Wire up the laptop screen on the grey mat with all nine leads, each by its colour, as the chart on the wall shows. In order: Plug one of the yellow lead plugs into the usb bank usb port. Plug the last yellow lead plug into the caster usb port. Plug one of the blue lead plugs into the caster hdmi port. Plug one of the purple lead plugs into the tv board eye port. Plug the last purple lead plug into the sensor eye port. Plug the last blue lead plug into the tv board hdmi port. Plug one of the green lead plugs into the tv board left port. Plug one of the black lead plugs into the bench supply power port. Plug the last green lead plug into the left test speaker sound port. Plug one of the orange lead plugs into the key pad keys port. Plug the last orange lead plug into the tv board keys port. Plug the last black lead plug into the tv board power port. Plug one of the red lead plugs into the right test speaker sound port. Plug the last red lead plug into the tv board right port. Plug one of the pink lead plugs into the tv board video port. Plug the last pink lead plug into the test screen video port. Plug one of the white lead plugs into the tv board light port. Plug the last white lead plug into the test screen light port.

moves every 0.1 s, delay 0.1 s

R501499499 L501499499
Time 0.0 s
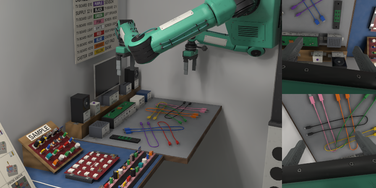C516 R574640832500600500451500413110e666600824 L484618733500600500451500413110e505571642

B502504502
B507514507
B514527513
B520538519
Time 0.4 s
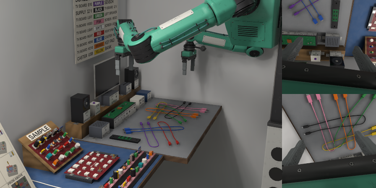C516 R570641830499600500452500412110e663600823 L482617729500600499452499412110e504571639

B524546523
B526551525
B526552525
B525548524
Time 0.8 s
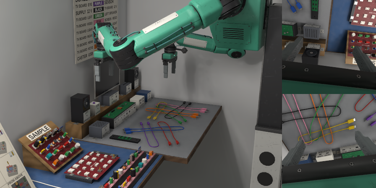C516 R539640810500600500458500409110e636600812 L458618703501600500458500409110e490571618

B521540520
B515530515
B508517508
hold
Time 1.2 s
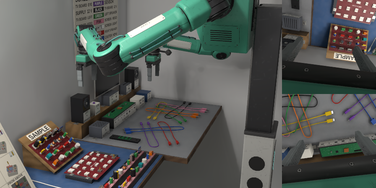C516 R518640793500600501463501407110e613600800 L443618683501600500463500407110e478571597

hold
hold
hold
hold
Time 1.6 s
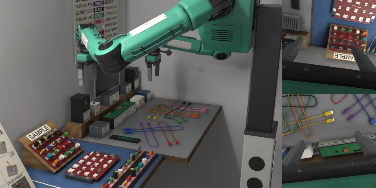C516 R520640795500600500463500407110e612599799 L445617684500600499463500407110e477571596

hold
hold
hold
hold
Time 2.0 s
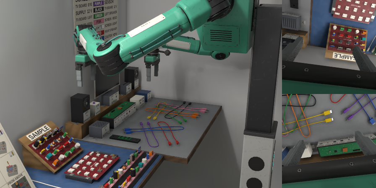C516 R518640794500600500463500407110e611600799 L443618683501600500463500407110e477571596

hold
L506494492501507502500
L513489483501515505500
L520483473502522507500
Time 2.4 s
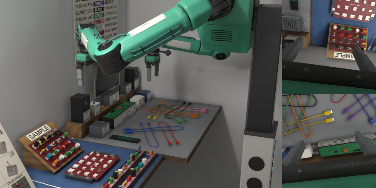C516 R519641794500600500463500407110e611600799 L445616682498600500456500410110e478571594

L525479468504528508500
L528476466505531508500
L529475466506532508500
L529476467507532507500
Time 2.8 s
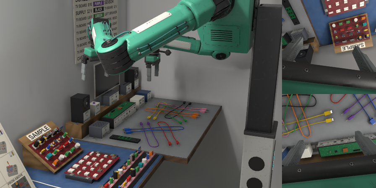C516 R519640794500600500463500407110e611600799 L456607668488599510423497436110e482566575

L529476467508533506500
L530475467509533505500
L531475467509532504500
L532475467509532503500
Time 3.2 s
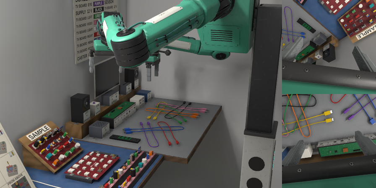C516 R519640794500600500463500407110e611600799 L468597653489595529402494480110e495554550

L532475468510532501500
L532476468510532500500
L530477469510530499500
L524481475508524498500
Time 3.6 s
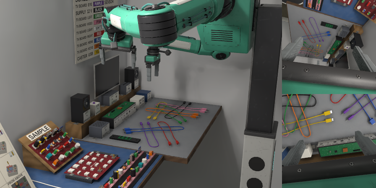C516 R519640794500600500463500407110e611600799 L482587638505590544404492527110e514536530

L517486483506517499500
L509493492503509499500
L504497497
hold
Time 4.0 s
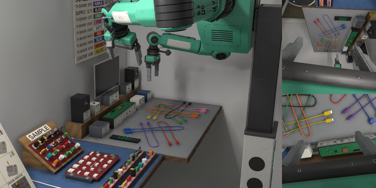C516 R519640794500600500463500407110e611600799 L488582632516586548412491546110e524525524

L501499500500500500500
hold
R503500501501500500500
R506503503503500500500
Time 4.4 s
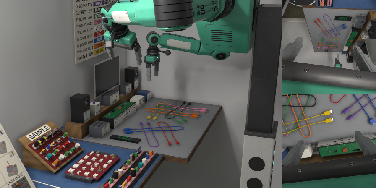C516 R519640794500600500463500407110e611600799 L487582632517586548412491546110e524525524

R511507506506499500500
R516511509508499501500e515499500
R521513511511498501500e521499499
R525514512514497501500e524498500
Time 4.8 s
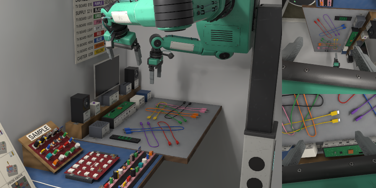C516 R523644797499599510464510407110e615599799 L487582632517586548412491546110e524525524

R528513513516495501500e528495501
R531512514518493502500e532492501
R532509513519492503500e535489501
R533505510519491504500e536487502
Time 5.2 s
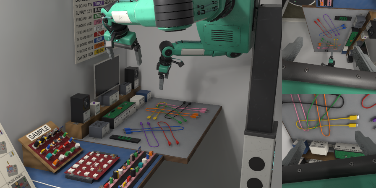C516 R536650802496594535472532410110e628597799 L487582632517586548412491546110e524525524

R533501508520491506500e538483503
R532497506519494509500e537480503
R530493505517498514500e535477503
R527490502514500518500e534475503
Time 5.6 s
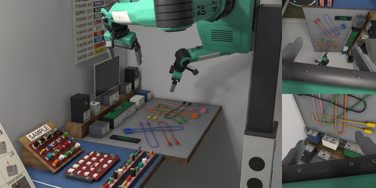C516 R550650805481578559475555420110e645589800 L487582632517586548412491546110e524525524

R524487496510499521500e531473504
R521485489507496522500e528471505
R519483483503494521500e524470506
R516482477500492520500e520470506
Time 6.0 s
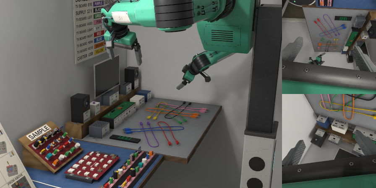C516 R559644802457560568460555427110e659577802 L487582632517586548412491546110e524525524

R514483471497490519500e516471506
R513484467494489517500e513472507
R513484465492489514500
R512485465491489512500
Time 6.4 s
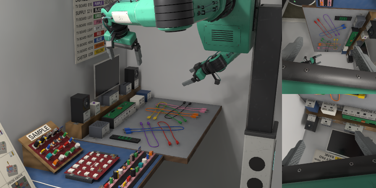C516 R565637789433548556459539418110e666564805 L487582632517586548412491546110e523525524

R512487467490490510500
R511488471491491508500
R510490476492493506500
R508493480493494504500
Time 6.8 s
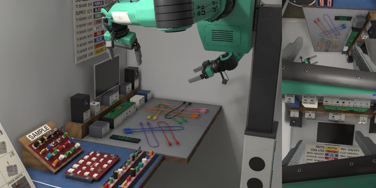C516 R569631775419544539467522408110e669555807 L487582632517586548412491546110e523525524

R505495487496496502500
R503497494498498501500
R502499498
hold
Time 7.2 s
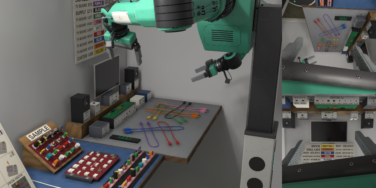C516 R571629770416544533471516405110e668552808 L487582632517586548412491546110e523525524

hold
R501501500 L502501500
R501506500e502507498 L501506500e500507500
R501513500e502514499 L501513500e500515500
R502520500e501521499 L501519500e500521500
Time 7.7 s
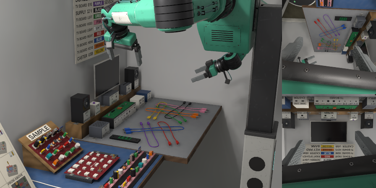C516 R571631770416544533472516405110e669553808 L487583632516586548412491546110e523526524

R501525500e501525498 L501524500e500522500
R501526500e502525497 L501525500e500522500
R501522500e501523499 L502523500e500521500
R501520499e500521500 L502520499e500521500
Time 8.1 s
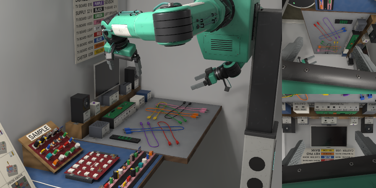C516 R571641771416544533471516406110e670563807 L487593632517586549412491546110e523535524

R501520499e499521501 L501520499e500521500
R501520500e499520501 L501520500e500521500
R501517500e499518502 L501517500e500521500
R501511500e497513504 L501510500e501517500
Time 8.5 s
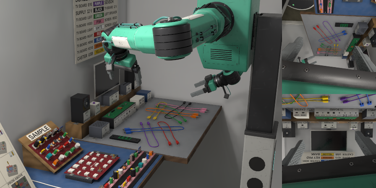C516 R571651770416544533471516405110e670573807 L487603632517586548412491546110e523545524

hold
hold
hold
hold
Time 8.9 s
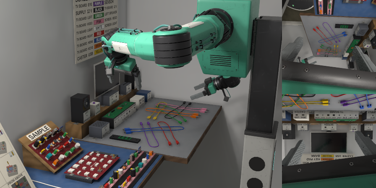C516 R571653770416544533472516405110e669576808 L487606632516586548412491546110e523549524

hold
R496503503497500495493
R490507507494499489480
R483510510491499483500e469487525
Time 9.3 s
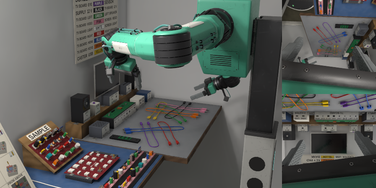C516 R570654771418547532472515405103e668575809 L488606632516586548412491546110e523549524

R479513512489498479485
R478512513489496478500
R480511512490494480500
R480511512492492482489
